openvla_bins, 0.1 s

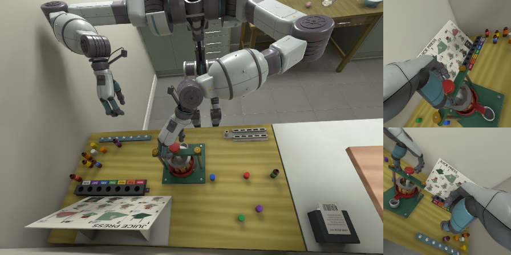R -323 -94 783, 13 55 83, -4 84 -55, 40, tips 21 28 153, 34 89 155, 9 88 154. L -71 77 729, 11 54 83, 63 -69 37, 59, tips 21 -19 153, 34 -98 154, 9 -99 154. Base. Camera 899, -13 -55 -82

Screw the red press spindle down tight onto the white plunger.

128 128 128 128 128 128 87 128 128 128 128 128 128 128 128 128 128 129 129 125 112 102 128 128 128 128 128 128 128 128 128 128 128 128 128
